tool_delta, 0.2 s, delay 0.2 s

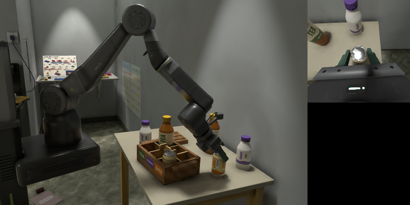R 267 437 878, 59 77 26, 41 0 -91, 52. Base. Camera 525, 1 25 97, 100 -2 0

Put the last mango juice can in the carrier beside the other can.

R536495442500500500494
